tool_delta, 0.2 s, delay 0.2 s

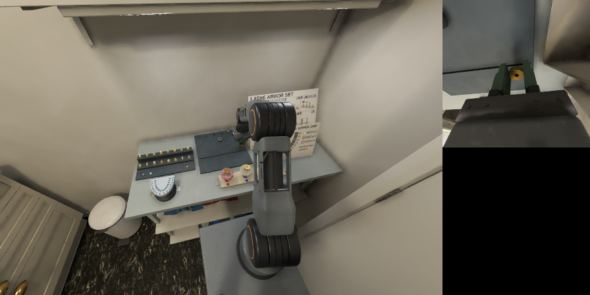R 111 609 580, 0 100 1, 96 0 27, 26. Base. Camera 664, 0 75 67, 100 0 0

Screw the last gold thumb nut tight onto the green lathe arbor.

R416520455500500471475
